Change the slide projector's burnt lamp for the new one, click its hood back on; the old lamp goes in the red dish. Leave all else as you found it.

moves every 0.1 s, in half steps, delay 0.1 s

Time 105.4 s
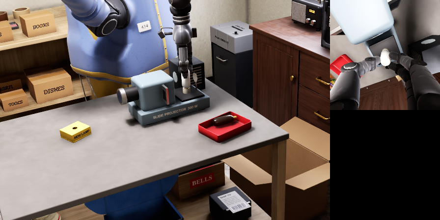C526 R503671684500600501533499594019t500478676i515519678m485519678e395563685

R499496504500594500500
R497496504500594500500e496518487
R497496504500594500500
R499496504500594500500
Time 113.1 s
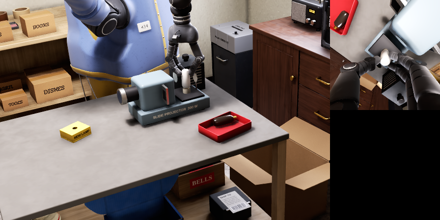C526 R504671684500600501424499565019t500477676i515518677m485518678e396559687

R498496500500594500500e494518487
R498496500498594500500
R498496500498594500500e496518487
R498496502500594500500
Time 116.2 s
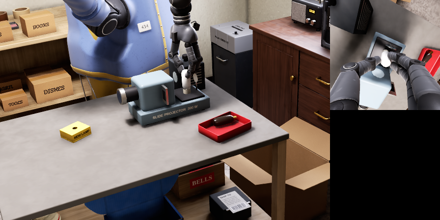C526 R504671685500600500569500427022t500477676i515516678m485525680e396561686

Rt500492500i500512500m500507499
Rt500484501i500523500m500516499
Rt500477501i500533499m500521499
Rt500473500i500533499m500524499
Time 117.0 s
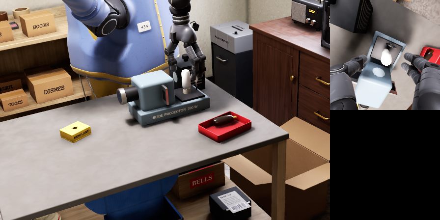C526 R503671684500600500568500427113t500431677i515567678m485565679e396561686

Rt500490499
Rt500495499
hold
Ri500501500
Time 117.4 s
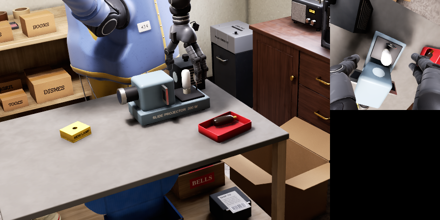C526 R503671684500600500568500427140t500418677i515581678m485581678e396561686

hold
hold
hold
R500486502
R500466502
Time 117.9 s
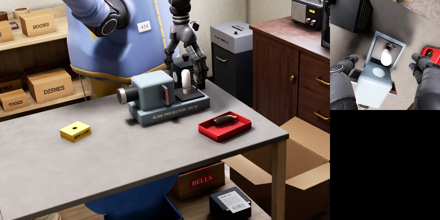C526 R503671684500600500568500427142t500417676i515582678m485581678e395560687

R500442508
R501424516e490476521
R499432526500478500500
R500458533500440500500
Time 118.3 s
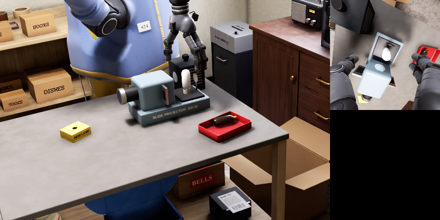C526 R503658686500600500570500428142t500417676i515582678m485581678e393555692

R501482539500416502500
R503492547498410502500e502486513
R502496553500410500500
R500498555500410500500
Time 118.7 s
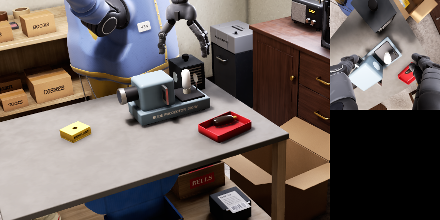C526 R504654695500600499599500483142t500417676i515582678m485581678e394550696

R500498555500410500500
R502498555500410502500e504488509
R502496553500410500500
R502498553502412500500
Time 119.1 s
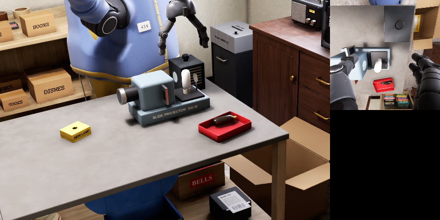C526 R504655708500600499582500557142t500417676i515582678m485581678e395546699

R502498555500412500500
R502496553500412500500e505494505
R500496555500412500500e508516481
R500500553502412500500e510518479
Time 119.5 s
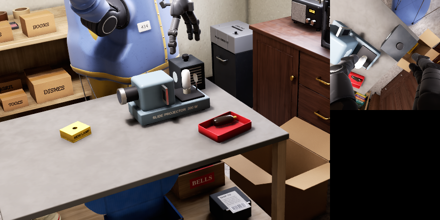C526 R504654718500600499536500593142t500417676i515582678m485581678e396544701

R501500549502416500500e509502498
R501496547500424500500e507492507
R501496541500438500500e505494507
R501498529500456500500e505506495
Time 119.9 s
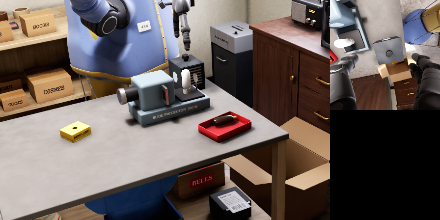C526 R504654729500600500471500596142t500417676i515582678m485581678e399542702

R501498514500476500500e503516484
Re501514486
R499498504
R499496504500500500500
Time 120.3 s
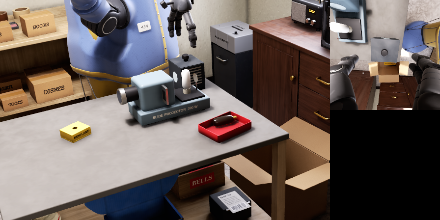C526 R504655731500600500461500592142t500417676i515582678m485581678e400544701

hold
hold
R502518502
R502542502
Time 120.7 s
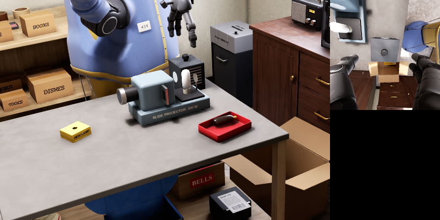C526 R504656731500600500461500592142t500417676i515582678m485581678e400544700

R502562502
R500570502e523532464
R500562502
R500550502
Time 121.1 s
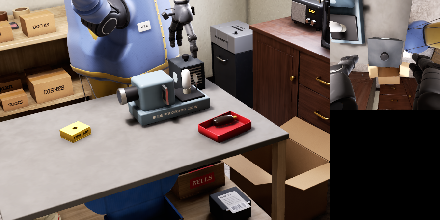C526 R505669730500600500461500592142t500417676i515582678m485581678e406549694

R500542502
R500538502e513540464
R499534504e513554454
R500528502e509542465
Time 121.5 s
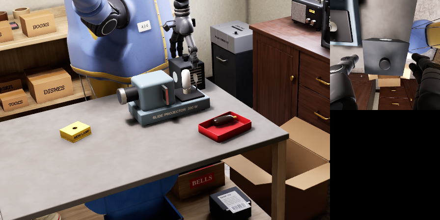C526 R505679730500600500461500592142t500417676i515582678m485581678e410556688

R502514502
R501502504
R499498504
hold
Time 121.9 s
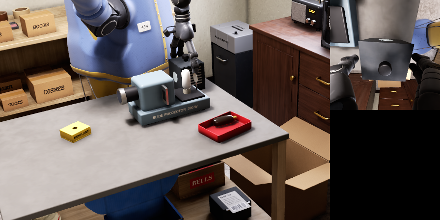C526 R505682731500600500461500592142t500417676i515582678m485581678e411558687

hold
hold
Rt500506500i500495500m500496499
hold
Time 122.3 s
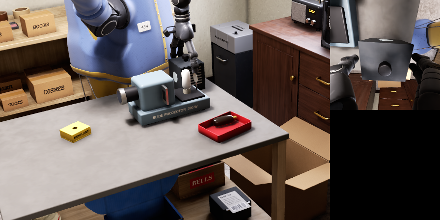C526 R505682730500600500461500592140t500418676i515581678m485580678e411558686

Ri500495500m500496500
Rt500503500i500495500m500495500
Ri500495500m500494500
Rt500502500i500495500
Rt500503500i500495500m500495500
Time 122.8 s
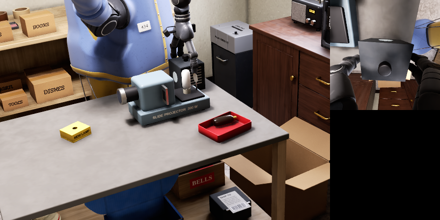C526 R505682730500600500461500592125t500424677i515572678m485572678e411558686

Rt500503500i500495500m500494500
Rt500503500i500495500m500494500
Rt500503500i500495500m500494500
Rt500504500i500495500m500500501
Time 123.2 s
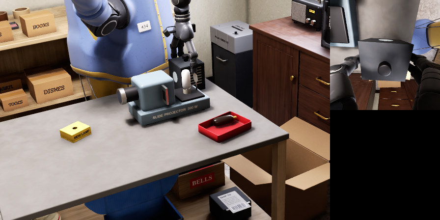C526 R505682730500600500461500592116t500428677i515567678m485566678e411558687

Rt500499500i500495500m500501500
Rt500512502i500490501m500489501
Rt500527501i500480501m500477500
Rt500540498i500471499m500469499
hold
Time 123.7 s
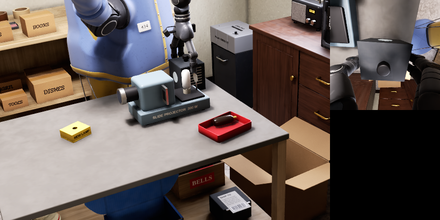C526 R505682730500600500461500592113t500430677i515565678m485565678e411558687

R500488502t500540497i500469498m500468498
R499470504t500539497
R499446504
R499420504e466478520
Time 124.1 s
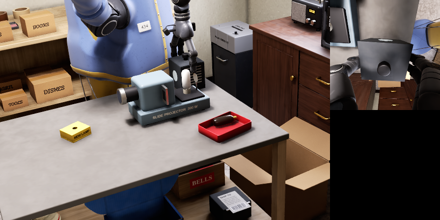C526 R505676730500600500461500592112t500431677i515565678m485565678e408555689

R501406504e463474526
R502402502e464470530
R501400496e465470532
R499402484e468474531
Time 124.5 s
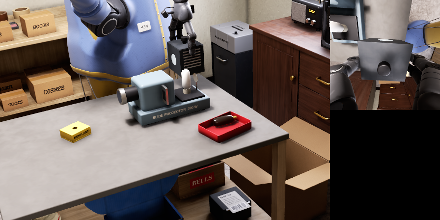C526 R505658730500600500461500592112t500431677i515565678m485565678e400548696

R499416463
R499436439
R499458420e476478530
R497478408498498502500e481482525
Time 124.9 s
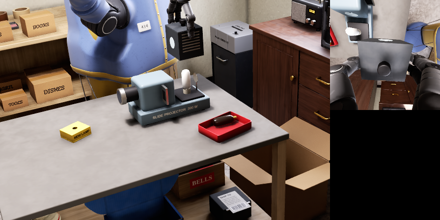C526 R504641717500600501460499592111t500431677i515565678m485565678e394544702

R495490406e489498504
R496498402
R497500408
R497498418498498500500e502492509
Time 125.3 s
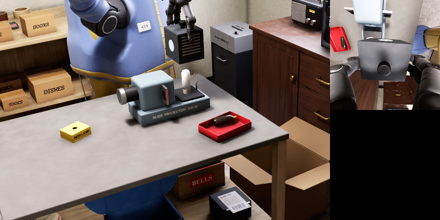C526 R504640698500600501460499591112t500431677i515565678m485565678e393544702

R498498436e505482519
R500496457
R500498476
hold
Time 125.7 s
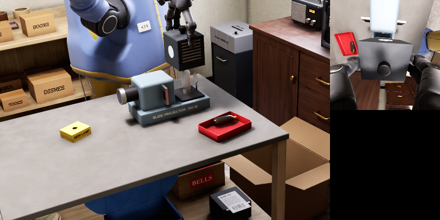C526 R503640685500600501459499591112t500431677i515565678m485565678e394542704

R498498500
hold
hold
R499518504498500500500
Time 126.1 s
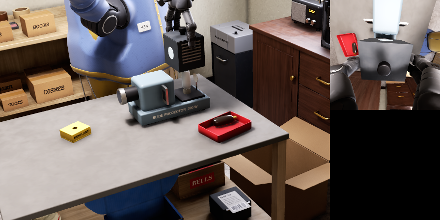C526 R503640684500600501459499591112t500431677i515565678m485565678e394542704

R499542504
R499564504
R499574504
R499574504
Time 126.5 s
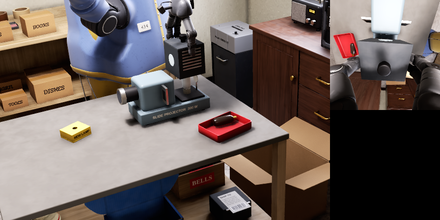C526 R503654685500600500459500591112t500431677i515565678m485565678e394547699

R499566504e505536462
R499550504
R500534502
R499524504
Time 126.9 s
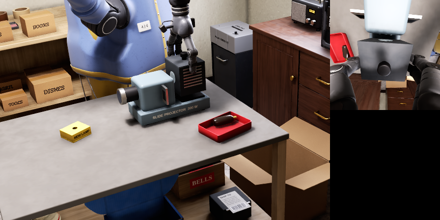C526 R503666685500600500459500591112t500431677i515565678m485565678e396552693

R501520504
R502518502
R499520504
R499522504
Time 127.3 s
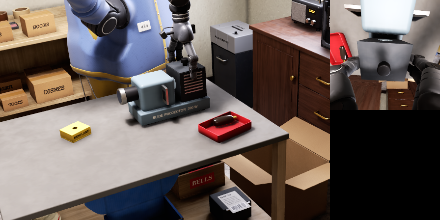C526 R503670684501600499459501591112t500430676i515564678m485564678e396553692

R499528504
R499528504
hold
hold
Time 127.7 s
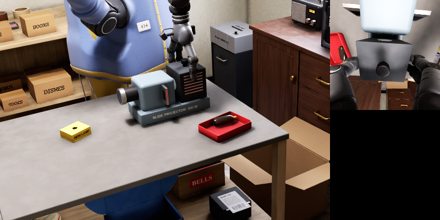C526 R503670684501600500459500591112t500429676i515563677m485563677e397553692

R499516504
R499506506
R499498506
R499492506
R499490506
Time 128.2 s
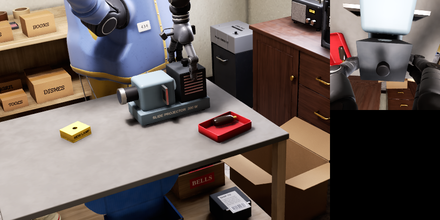C526 R503670684500600500459500591112t500429676i515563677m485563678e396553692

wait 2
R499492506t500521501i500485500m500485500
Rt500501500i500500501m500500501
Rt500499500i500502500m500502500
Rt500498500i500503500m500503500
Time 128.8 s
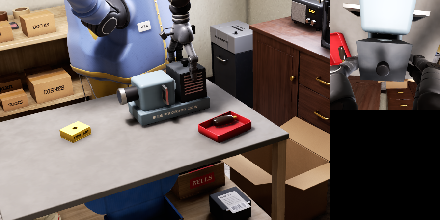C526 R503670685500600500459500591116t500426675i515564678m485564678e396553692

Rt500498500i500504500m500504500
Rt500495500i500508500m500508500
Rt500490500i500513500m500513500
Rt500493501m500510500
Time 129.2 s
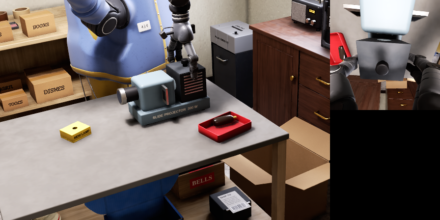C526 R503669685500600500459500591134t500418675i515575678m485575678e396553693

Rt500499501i500506500
Rt500503501
Rt500503501
Rt500502500
R502486502t500501500
R502464502
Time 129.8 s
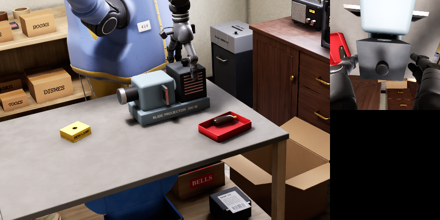C526 R503668685500600500459500591135t500420677i515578678m485578678e396552693

R499436504e491484517
R499414504e489476526
R499406504e494468533
R501408504e500468535
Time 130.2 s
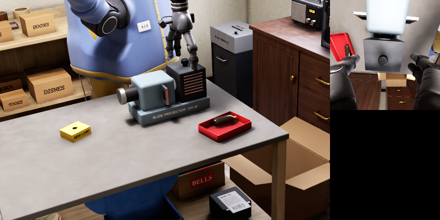C526 R503654685501600500459500591135t500420676i515578678m485578678e393546699

R502422502
R500446502
R500468502
hold
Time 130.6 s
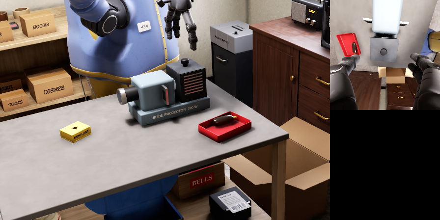C526 R503640685501600500459500591135t500420676i515578678m485578678e393541705

R500496502
hold
hold
hold
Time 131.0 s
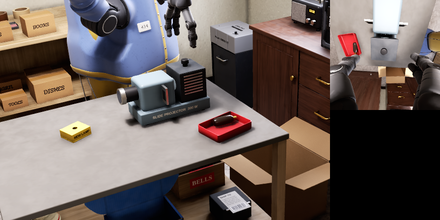C526 R503639685500600500459500591135t500420676i515578678m485578678e393541705

hold
hold
hold
hold
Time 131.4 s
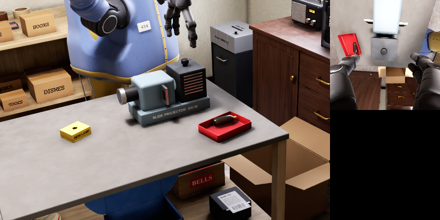C526 R503639685500600500459500591135t500420676i515578678m485578678e393541705

hold
hold
hold
hold
